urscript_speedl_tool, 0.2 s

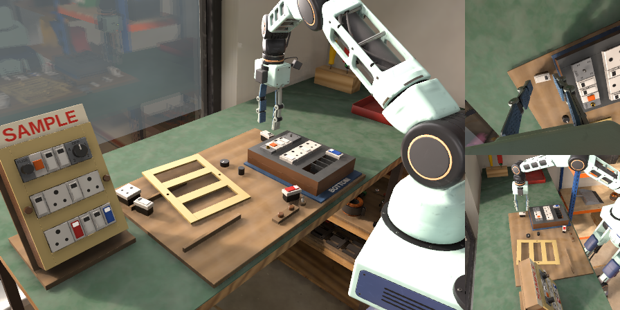R 122 519 1165, 0 100 0, 60 0 -80, 54. Base. Camera 611, 1 49 87, 100 -2 0

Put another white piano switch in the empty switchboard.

speedl(in_tool([0.000, 0.001, 0.090, 0.00, 0.00, 0.00]), a=5)
rq_move(155)
set_base([0.000, 0.000, 0.00])
